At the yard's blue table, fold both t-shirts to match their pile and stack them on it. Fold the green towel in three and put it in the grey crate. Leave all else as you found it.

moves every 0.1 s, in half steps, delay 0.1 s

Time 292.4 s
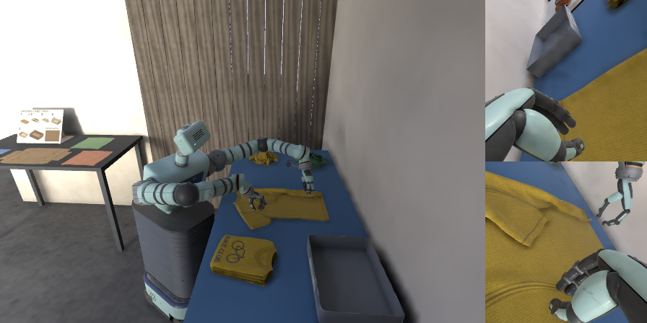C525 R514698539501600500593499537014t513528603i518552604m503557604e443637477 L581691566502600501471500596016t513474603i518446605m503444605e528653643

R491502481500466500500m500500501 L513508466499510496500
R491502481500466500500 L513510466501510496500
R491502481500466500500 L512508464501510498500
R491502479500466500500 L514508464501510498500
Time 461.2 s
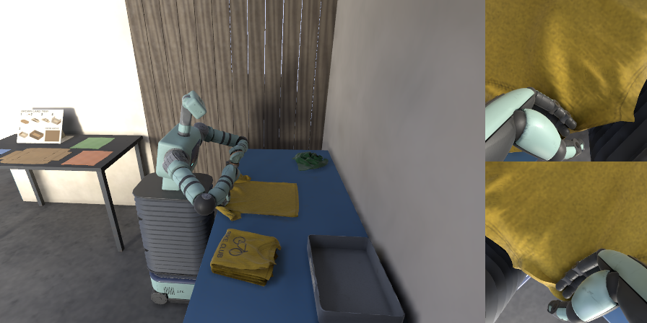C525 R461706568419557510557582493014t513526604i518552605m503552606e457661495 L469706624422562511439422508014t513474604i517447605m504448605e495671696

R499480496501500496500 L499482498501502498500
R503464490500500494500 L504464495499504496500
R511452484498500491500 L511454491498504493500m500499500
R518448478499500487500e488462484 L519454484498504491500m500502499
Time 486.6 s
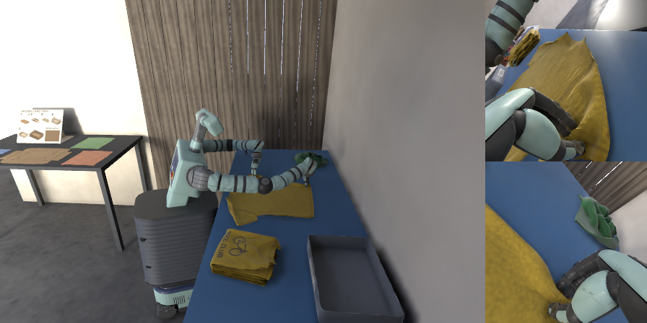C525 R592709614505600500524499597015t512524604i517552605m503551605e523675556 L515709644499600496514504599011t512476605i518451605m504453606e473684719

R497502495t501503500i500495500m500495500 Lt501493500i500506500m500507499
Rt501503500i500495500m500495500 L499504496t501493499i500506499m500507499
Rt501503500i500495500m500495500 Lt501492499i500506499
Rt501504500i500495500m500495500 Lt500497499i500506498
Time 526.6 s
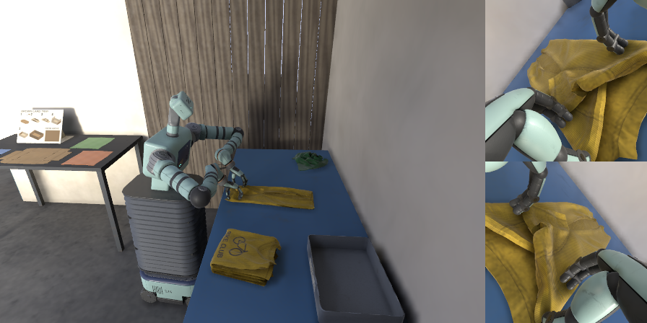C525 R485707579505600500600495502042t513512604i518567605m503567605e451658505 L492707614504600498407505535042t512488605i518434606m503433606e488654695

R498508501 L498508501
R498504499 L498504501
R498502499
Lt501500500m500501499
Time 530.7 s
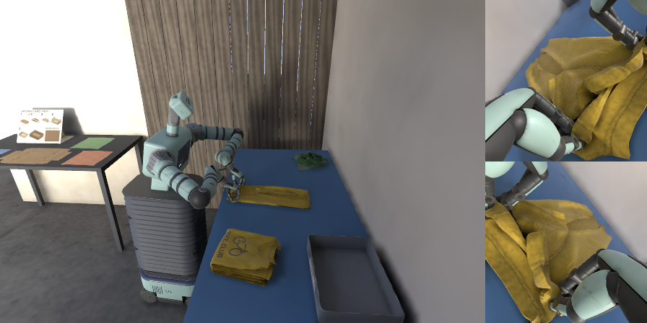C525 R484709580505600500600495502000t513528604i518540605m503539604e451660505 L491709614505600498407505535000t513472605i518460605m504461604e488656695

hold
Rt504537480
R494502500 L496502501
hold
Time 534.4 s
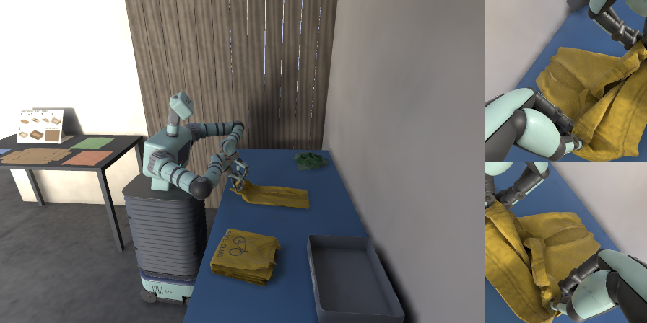C525 R491693579501600500600499502000t514529604i518540605m504536604e453647504 L498693613501600499407501536000t513471605i518460605m503462604e489643695

R519458497499500498500 L519458499501500496500
R530440496500500494500 L526442495500500494500
R535428495498500491500 L533428494498500491500
R537422493498500491500 L535422495498500491500
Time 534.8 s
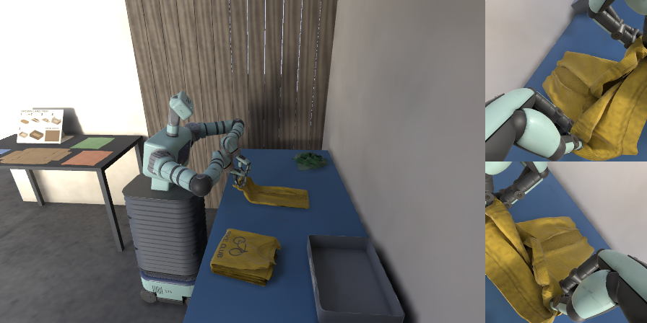C525 R495686578503600499600497502000t514529604i518540605m504536604e453643504 L502685612503600499407503536000t513471605i518460605m503462604e489639695

R537420493498500491500 L535420495498500491500
R535420493498500491500 L535420495498500491500
R535418495499500489500 L532420496498500491500
R532418496499500489500 L530418496499500489500
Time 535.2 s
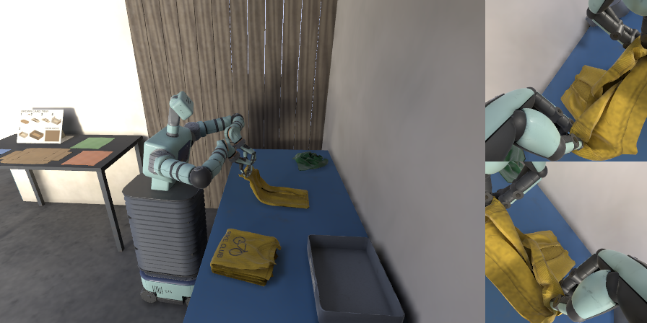C525 R503671576509600498600492502000t514529604i518540605m504536604e453634505 L509671611509600498407509536000t513471604i518460605m503462604e488630695

R530418496498500491500 L530418496499500489500
R530418496498500491500 L530418496498500491500
R530418496498500491500 L530416498498500491500
R528416495498500491500 L528416497498500491500
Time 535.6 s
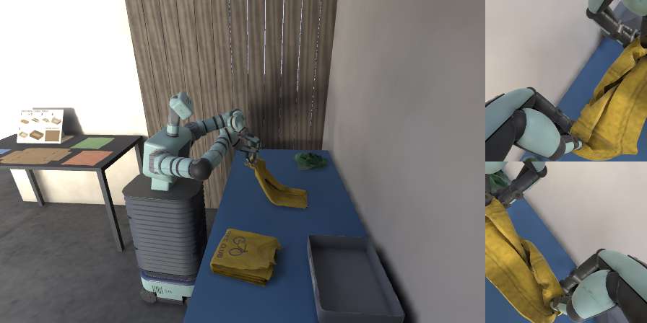C525 R512651575516599497599484503000t514529604i518540605m504536604e454626507 L518651610516599497408516535000t513471604i518459605m503462604e487622694

R528416497499500489500 L528418495498500491500
R526416497499502489500 L526416495499500489500
R526416497498502491500 L524416496498500491500
R523416498498500491500 L523414498498500491500
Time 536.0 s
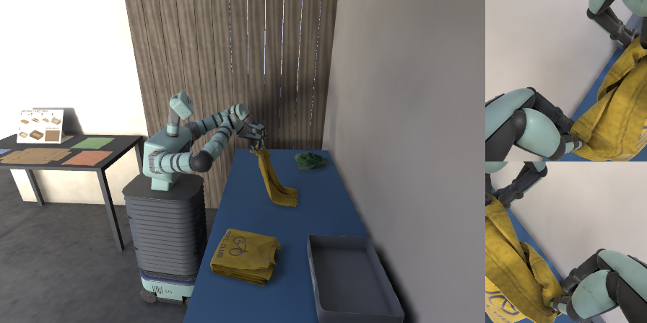C525 R519633574522597496598478502000t514529604i518540605m504536604e454618511 L525633609522597496409522535000t513471604i518459605m503462604e486615691

R521416499498500491500 L521414499499500489500
R519414497499500489500 L519414499499500489500
R517414498499500489500 L517414498499500489500
R515414498499500489500m501491494 L515414498499500489500
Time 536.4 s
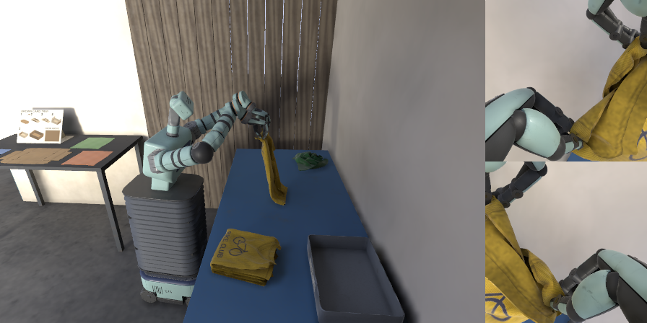C525 R525615573528596494596472503000t514529604i518540605m504536604e455611517 L530614608528596495411528535000t513471604i518459605m503462604e485608686

R515414500499500489500 L515414500499500489500
R512412501499500489500 L514414502499500489500
R512412501499500489500 L512412501499500489500
R510414501499500489500 L510412501497498489500
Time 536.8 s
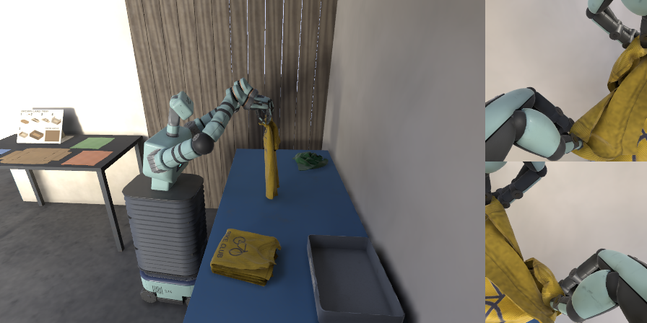C525 R529596573534594494594466503000t514529604i518540605m504536604e456603524 L535595608535594494413535535000t513471604i518459605m503462604e482601680

R508416502497500489500 L508416500497498489500
R506432502498500491500 L504434501498500491500
R501452502500500494500 L501452502500500494500
R500476500 L499474502
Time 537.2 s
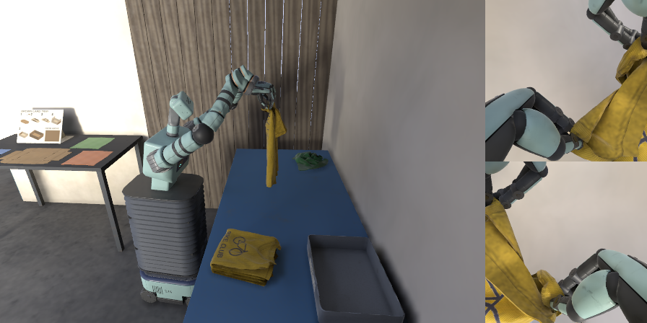C525 R531578573540591493592460504000t514529604i518540605m504536604e455596533 L537578608541591493415541534000t513471604i518459605m503462604e479595673

R498492499
R498498499499500498500
hold
R496496501
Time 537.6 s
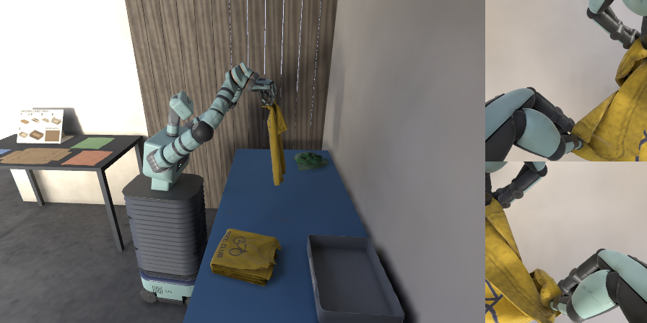C525 R532576573542590492591458504000t514529604i518540605m504536604e455595535 L538575608542591493416542534000t513471604i518459605m503461604e478593671

hold
hold
R496496501
R496496501
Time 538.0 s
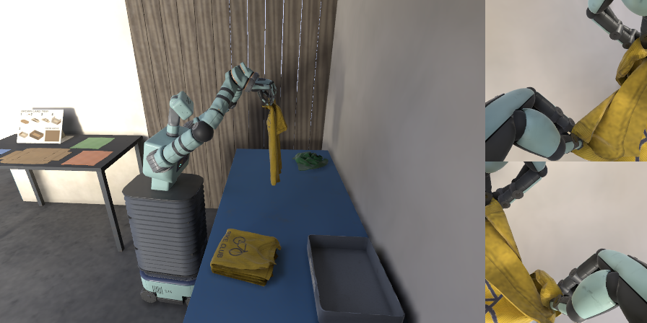C525 R532576573542590492591458504000t514529604i518540605m504536604e455595534 L538575608542590493416542534000t513471604i518459605m503461604e478593671

hold
hold
hold
hold
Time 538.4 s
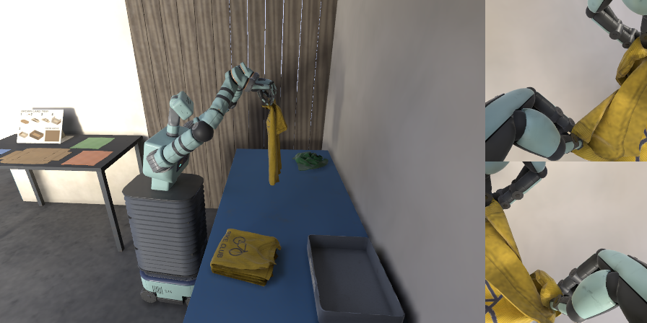C525 R532575573542590492591458504000t514529604i518540605m504536604e455595535 L538575608542591493416542534000t513471604i518459605m503461604e478593671

hold
hold
hold
hold
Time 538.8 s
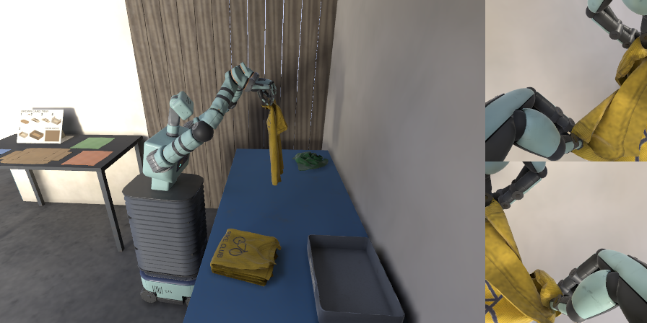C525 R532575573542590492591458504000t514529604i518540605m504536604e455595535 L538575608542590493416542534000t513471604i518459605m503461604e478593671

hold
hold
hold
hold
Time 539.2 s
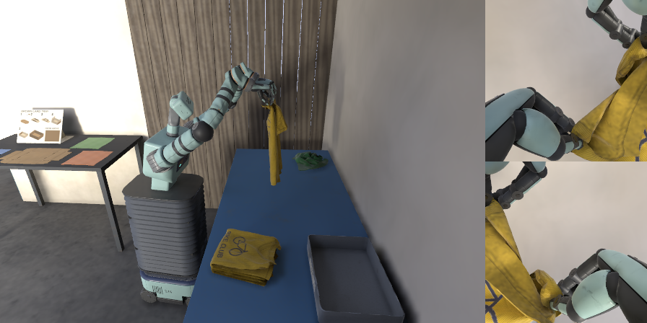C525 R532575573542590492591458504000t514529604i518540605m504536604e455595535 L538575608542590493416542534000t513471604i518459605m503461604e478593671

hold
hold
hold
hold
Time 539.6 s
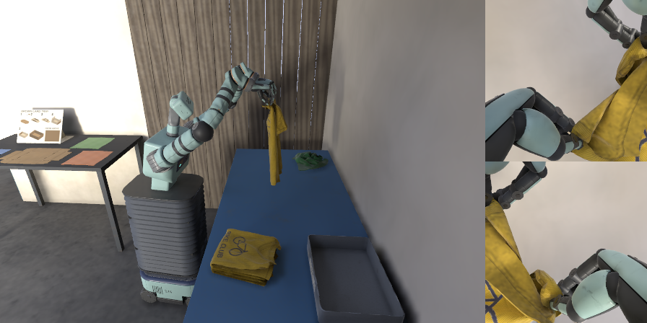C525 R532575573542590492591458504000t514529604i518540605m504536604e455595535 L538575608542590493416542534000t513471604i518459605m503461604e478593671

hold
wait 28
B501496500
B502488499
B503480498
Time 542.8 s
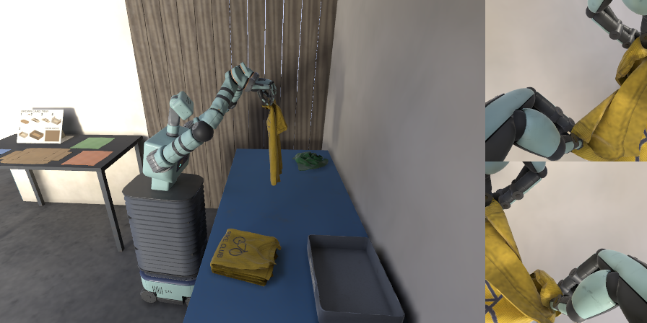C525 R532575573542590492591458504000t514529604i518540605m504536604e455595534 L538575608542590493416542534000t513471604i518459605m503461604e478593671

B504472498
B505464498
B506457497
B508450496
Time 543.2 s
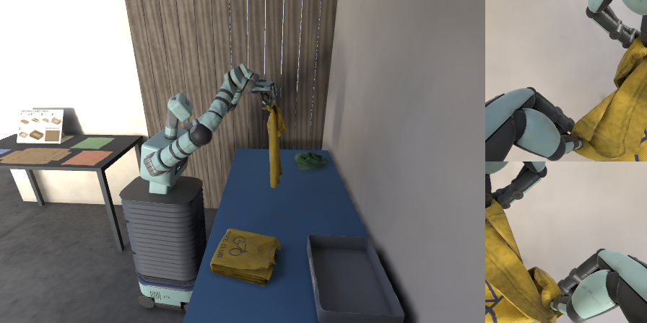C525 R531575560542590492591458503000t514529604i518540605m504536604e454595521 L537575595542591492416542534000t513471604i518459605m503461604e478593658

B509445496
B509441496
B509437495
B510434495
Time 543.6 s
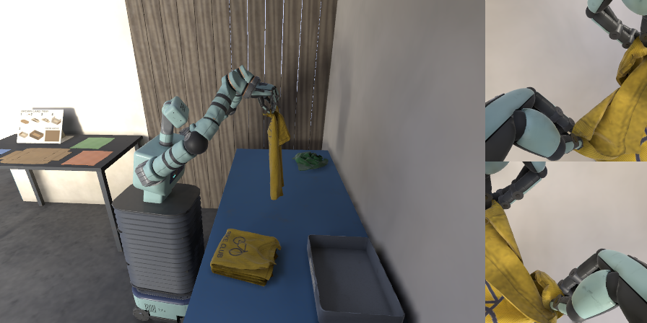C525 R530576534542590491591458502000t514529604i518540605m504536604e452595496 L537575569542591492416542535000t513471604i518459605m503461604e478593633

B510432495
B510432495
B510432495
B510433495
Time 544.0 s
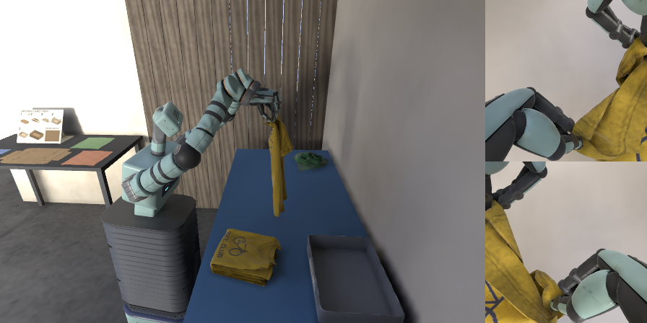C525 R527575501542590491591458501000t514529604i518540605m504536604e449595465 L534575536542590491417542537000t513471604i518459605m503461604e477593601

B510435495
B509439495
B508443496
R496496507500500500500 B508448496
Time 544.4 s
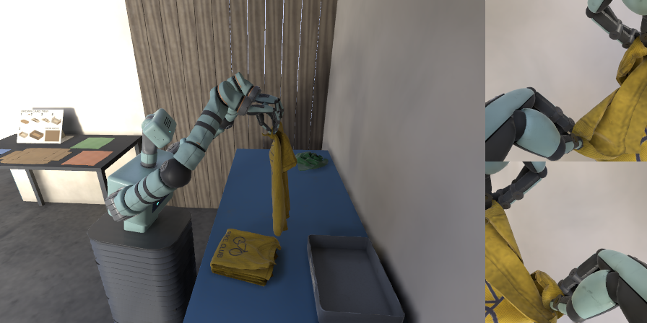C525 R525575473542590490591458500000t514529604i518540605m504536604e446595435 L533575508542591491417542538000t513471604i518459605m503462604e476593571

B507455496
B506462497
B505468498
B504476499
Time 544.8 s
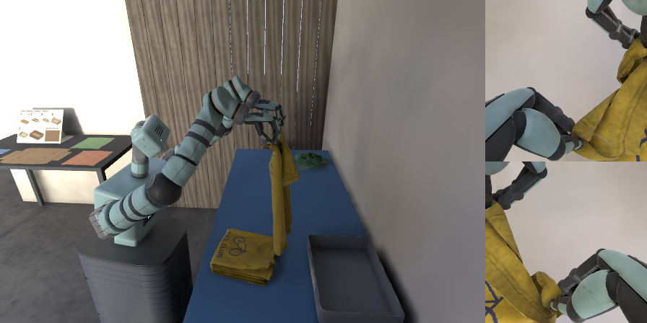C525 R522576447542590490591458498000t514529604i518540605m504536604e444595414 L530575481541591490418542539000t513471604i518459605m503462604e475593549

R496496505 B502484499
B501493499
hold
hold
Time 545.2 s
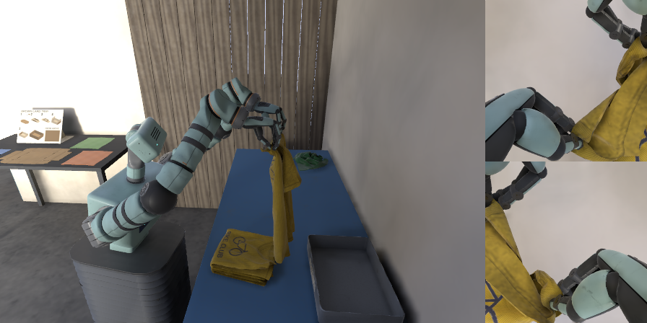C525 R522576438542590490591458498000t514529604i518540605m504536604e443595406 L530575473541591490418542539000t513471604i518459605m503462604e475593541

hold
hold
hold
Ri495475485
